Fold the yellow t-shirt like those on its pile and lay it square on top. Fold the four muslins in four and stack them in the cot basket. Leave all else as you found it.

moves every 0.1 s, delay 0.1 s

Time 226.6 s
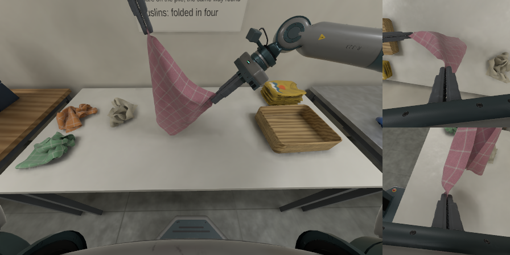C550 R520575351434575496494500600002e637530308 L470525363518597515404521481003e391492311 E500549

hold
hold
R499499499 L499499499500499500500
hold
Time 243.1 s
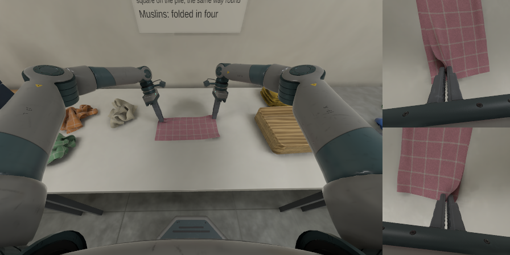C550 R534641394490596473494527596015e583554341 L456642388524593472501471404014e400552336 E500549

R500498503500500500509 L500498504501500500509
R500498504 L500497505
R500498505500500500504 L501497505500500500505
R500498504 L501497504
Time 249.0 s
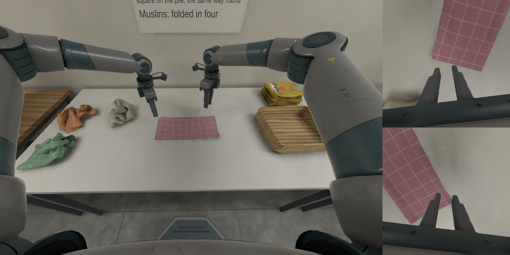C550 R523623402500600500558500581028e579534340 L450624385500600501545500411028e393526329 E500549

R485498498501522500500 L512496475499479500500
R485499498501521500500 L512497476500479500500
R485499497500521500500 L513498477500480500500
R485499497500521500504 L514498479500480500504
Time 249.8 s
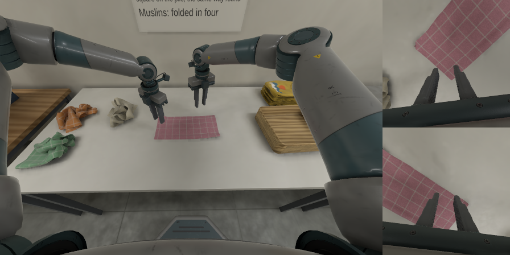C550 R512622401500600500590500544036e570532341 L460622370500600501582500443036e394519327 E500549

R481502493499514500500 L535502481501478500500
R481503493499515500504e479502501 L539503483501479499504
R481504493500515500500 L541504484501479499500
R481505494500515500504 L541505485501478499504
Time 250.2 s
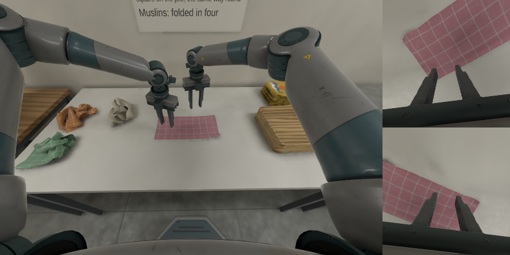C550 R505623399500600498596500528044e565533342 L471624364500600503594500467043e400518330 E500549

R481506494500514500500 L539506487502478499500e538498512
R482507494499514500500 L538507490502479499503e538498511
R484508495499512500500 L533508493502481499500
R486509496500510500500 L528509495501484499500
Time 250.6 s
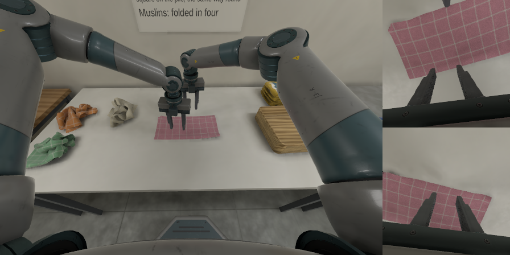C550 R499626397500600498599500511048e559533342 L485626360500600505600500492050e412517334 E500549

R489512497500507500500 L521513497
R491515497500503500503 L517515498
R494516498 L513516499500499500500
R496515499 L510514499
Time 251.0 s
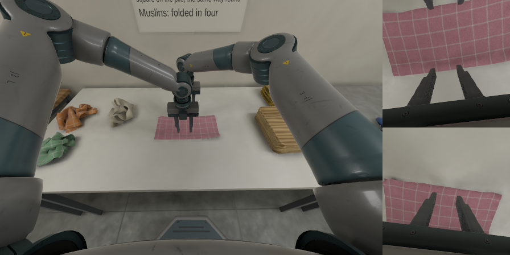C550 R495630396500600497600500503051e554536342 L492631360500600505600500503050e421519336 E500549

R497511499 L507511499
R498507498 L505507499
hold
hold
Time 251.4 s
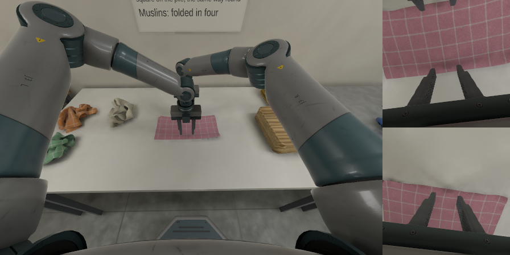C550 R493634396500600497600500503051e553539342 L495635360500600505600500503050e424522338 E500549

hold
R500502499 L500502499
R499505499 L499505499
R499510499 L499509499
R498513499 L499512499e504509503
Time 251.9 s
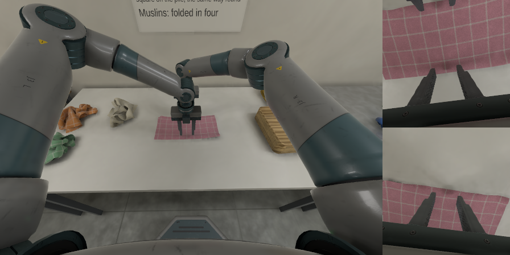C550 R493635396500600497600500504051e552540343 L494636360500600505600500503050e425523338 E500549

R498515499 L499514499e504509503
R498515499 L499514499
R499513499 L499512499
R499510500 L499510499
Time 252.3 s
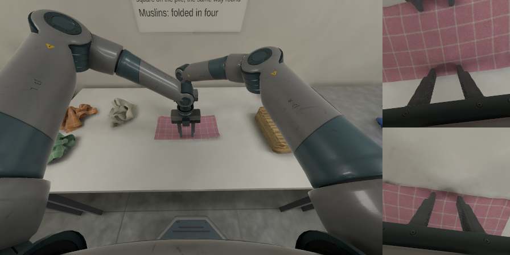C550 R492641396500600497600500504051e551544343 L494641360500600505600500503050e426525339 E500549

R499507500 L500507499
R499504499 L500505499
R500503498501500500497
hold
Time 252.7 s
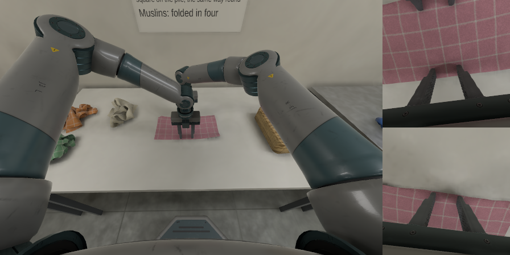C550 R492643397500600497600500503050e550546343 L494643360500600505600500503050e426527340 E500549

R500503499500500500500
hold
R500503498499500500497 L501502499500500500493
R500503498500500500497
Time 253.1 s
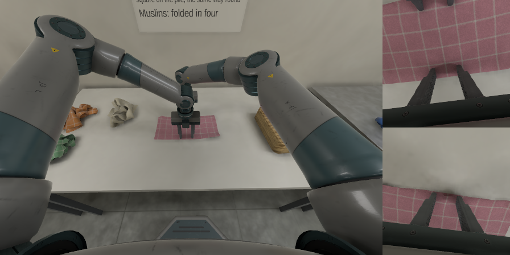C550 R492643397500600498600500503045e550546343 L494643360500600505600500503050e426527340 E500549

hold
hold
R501503498499500500494 L500502499500500500496
hold
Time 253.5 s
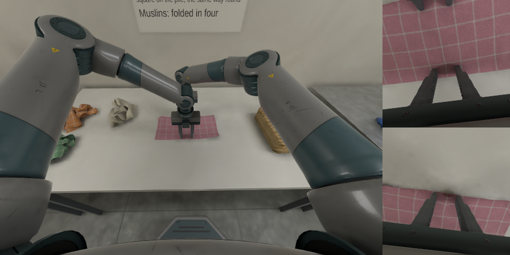C550 R492643397500600498600500503039e550545343 L494643360500600505600500503039e426527340 E500549

hold
R501503498500500500495 L500502499500500500494
hold
hold
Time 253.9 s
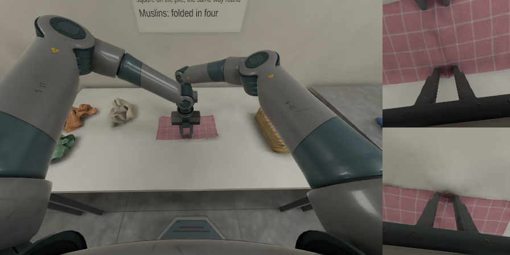C550 R492643397500600498600500503035e550546343 L494643360500600505600500503034e426527340 E500549

hold
R501503498500500500494 L500502499500500500495
hold
hold
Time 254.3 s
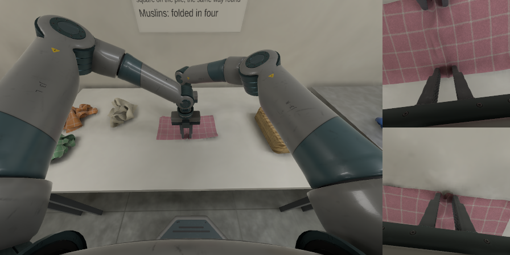C550 R492643397500600498600500503029e550545343 L494643360500600505600500503029e426527340 E500549

hold
R500503499499500500495 L500502499500500500495
hold
hold
hold
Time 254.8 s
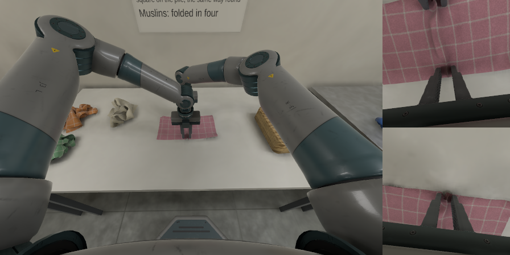C550 R492643397500600498600500503024e550546343 L494643360500600505600500503024e426528340 E500549

R501503498500500500495 L500502499500500500495
hold
hold
hold
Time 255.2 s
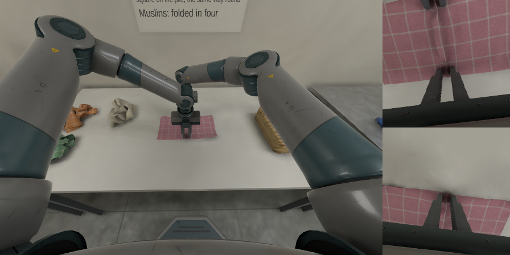C550 R492643397500600498600500503019e550546343 L494643360500600505600500503019e426528340 E500549

R500503498500500500494 L500502499501500500495
hold
hold
hold
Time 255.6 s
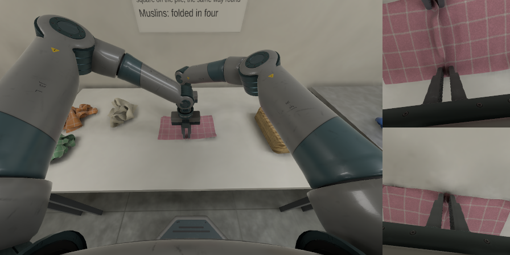C550 R492643397500600498600500503014e550546343 L494643360500600505600500503015e426527340 E500549

hold
R501503499500500500496 L500502499500500500495
hold
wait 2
R501503498500500500496 L500502499500500500497
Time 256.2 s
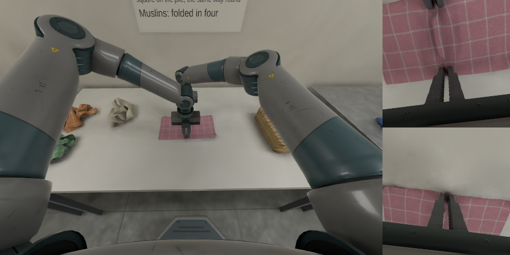C550 R492643397500600498600500503011e550546343 L494643360500600506600500503010e426527340 E500549

hold
R501503498499499500503
hold
R501503499499500500495 L500502499500500500495
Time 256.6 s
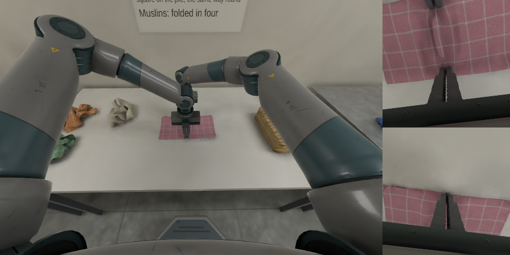C550 R492643397500600498600500503005e550545343 L494643360500600506600500503004e426527340 E500549

hold
hold
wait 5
R501500498 L501499498
R501497498 L501496498
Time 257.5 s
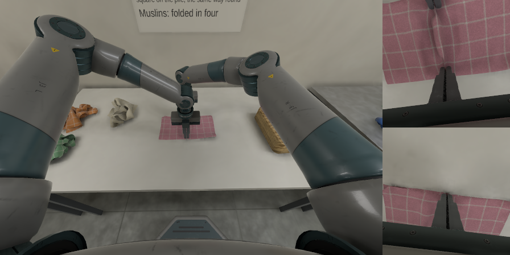C550 R492643397499600497600501503002e550546343 L494643360500600506600500503002e426527340 E500549

R501490498 L501489498
R501483498 L500482499
R501477498 L500477499
R501475498 L499476499
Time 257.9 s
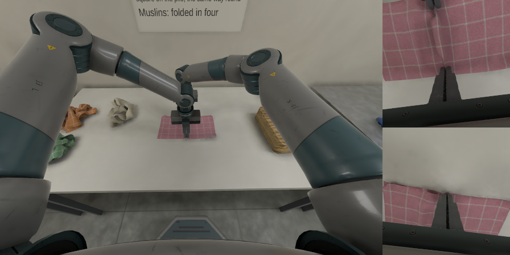C550 R492641396500600497600501503002e551544342 L494640360500600505600500503002e425525339 E500549

R500476499 L500476499e497487496
R500476499 L500477499e496486495
R500476499 L500477499e498489496
R501476498 L500477499e497490496
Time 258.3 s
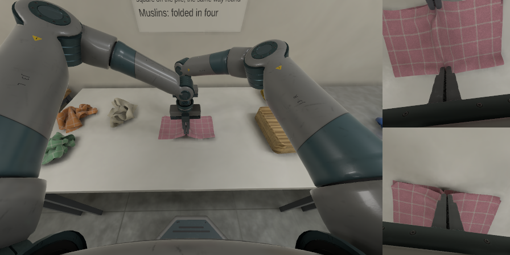C550 R492633396500600497600500503002e552539342 L494633360500600506600500503002e424520337 E500549

R501477498 L500478498e497490496
R501479498 L501480498e496490496
R500484498 L501484499e498495498
R500489498 L501489499e499497499
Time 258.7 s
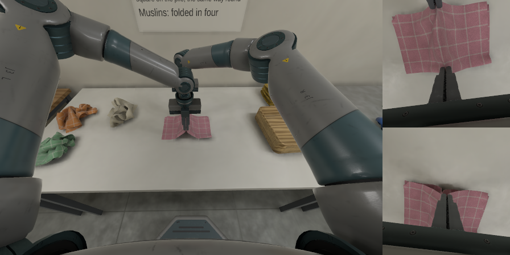C550 R492625396500600497600501503002e553534342 L494625360500600506600500503002e422515336 E500549

L500494500
hold
hold
L500499499
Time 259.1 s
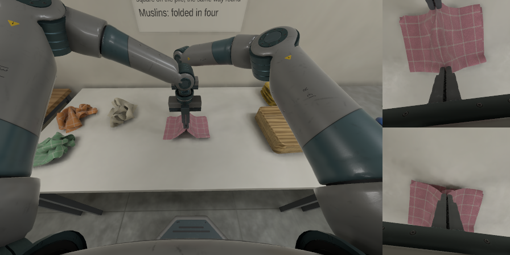C550 R492622396500600497600501503002e553533341 L494622360500600505600500503002e422514335 E500549

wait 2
R500500499 L500501499
R500502499 L500503499
R500505499 L501508499
R501508499 L501512499
R501510499 L501515498
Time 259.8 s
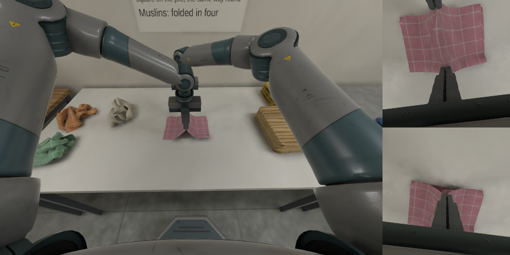C550 R492623396500600497600501503002e553533342 L494623360500600505600500503002e422515335 E500549

R501512499 L500517498
R500512499 L500518499
R500513499 L500519499
R500513499 L501519499
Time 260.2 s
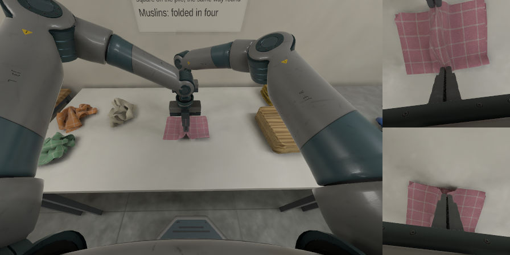C550 R492627396500600497600501503002e552536342 L494629360500600505600500503002e423518337 E500549

R501513499 L501519499e506514505
R501512499 L500518499e505512504
R501512499 L500517499e504512504
R501511499 L500515499e504513504
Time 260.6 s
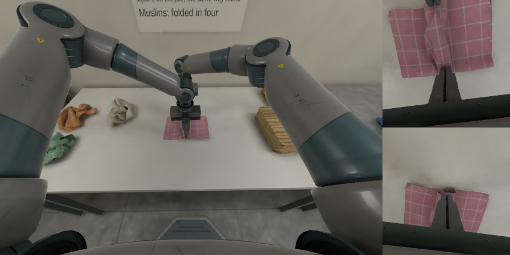C550 R492632396500600497600500503002e552538342 L494636360500600505600500503002e425522338 E500549

R500509499 L500513499e504513504
R500507499 L500511499e502510503
R500505499 L500509499e501508502
R501504499 L499510499
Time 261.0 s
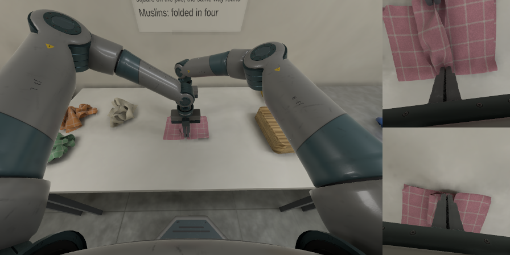C550 R492636397500600497600500503002e551541343 L494640360500600505600500503002e425525339 E500549

R501503500500500500510 L499509499500500500510
R501501500500500500505 L500507500500500500505
hold
L501500498500500500506
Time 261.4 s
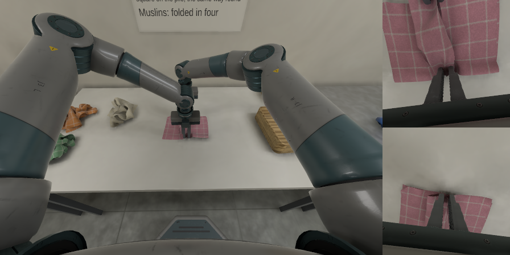C550 R492637397500600497600501503012e551542343 L494643360500600505600500503007e426526339 E500549

R500498498501500500509
R500498499
hold
hold
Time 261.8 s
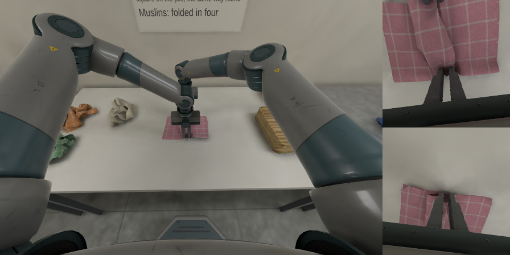C550 R492637397500600498600500503013e551541343 L494643360500600505600500503013e426527340 E500549

R501499499500500500509 L500500499500500500510
hold
R500498499500500500510 L500500499500500500510
hold
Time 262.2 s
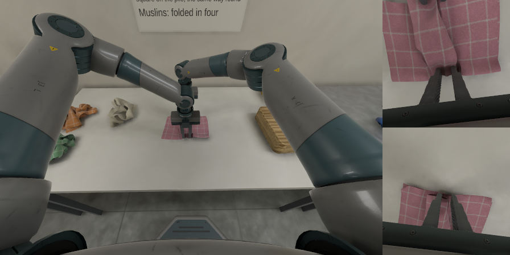C550 R492636397500600498600500503022e551541343 L494643360500600505600500503023e426527340 E500549

R500497499500500500509 L500501499500500500509
hold
R501497499500500500509 L500501498500500500510
hold
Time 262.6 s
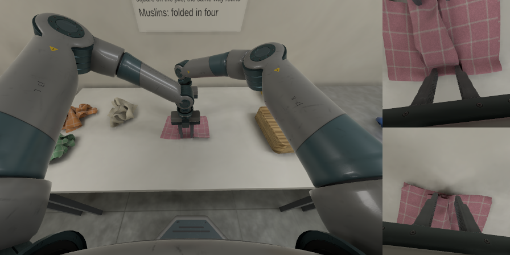C550 R492636397500600498600500503041e551541343 L494643360500600505600500503042e426527340 E500549

R500498499500500500509 L500501498500500500510
R500498499
R500498499500500500510 L500501499500500500510
hold
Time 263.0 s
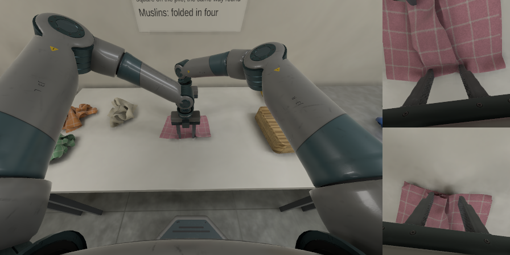C550 R492636397500600498600500503059e551541343 L494643360500600506600500503061e426527340 E500549

R500498498500500500509 L500501499500500500510
R500497498
R500497499500500500509 L500501499500500499510
hold
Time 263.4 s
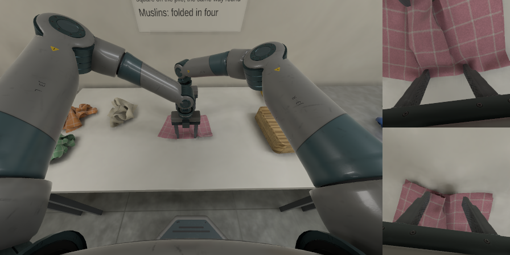C550 R492635397500600497600500503078e551541343 L494643360499600505600500503081e426527340 E500549

R501498499500500500509 L500501498500500499510
R500498499
R500498499500500500504 L500501498500500499504
R500498499
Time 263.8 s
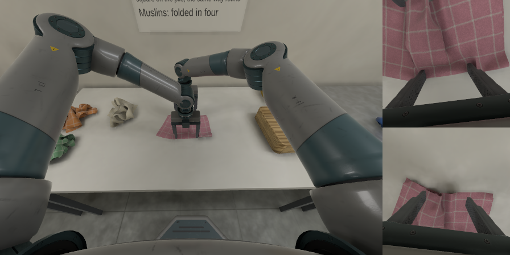C550 R492635397500600497600500503096e551540343 L494643360500600506600500503100e426527340 E500549

R500498499
hold
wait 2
R502497499 L501498499
R504493500 L501495498
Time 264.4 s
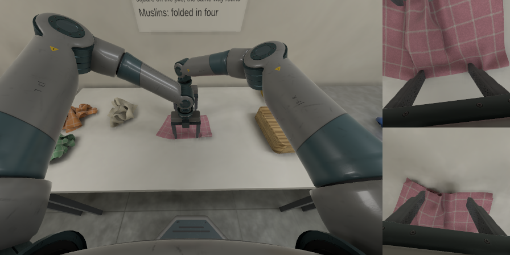C550 R492634397500600497600500503100e551540343 L494643360500600506600500503104e426527340 E500549

R507487501 L501489498
R511481502 L500481498500500500500
R516475502 L500474498
R522472502500499500500 L500471498500500500493
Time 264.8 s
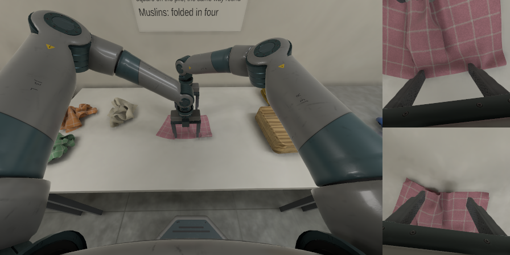C550 R494631397500600497600500503100e553538342 L494640359500600505600499503104e425525339 E500549

R528472502500495500500 L501472498e496485495
R532475501500491500500 L501477498499501500490e498488496
R532481500501489500500 L502483499
R529486498501488500500e522490498 L503489499499501500494
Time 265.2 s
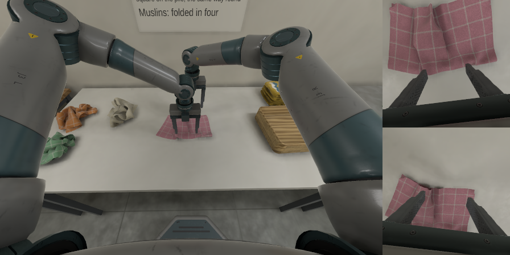C550 R502622398500600498600500508100e561532342 L494631359500600505600499503092e423519337 E500549

R525491497500488500500 L504492499499500500500
R523491497500488500500 L504492499499500500494
R524493497500488500500 L504493499
R525493496500488500500 L505493499499501500494
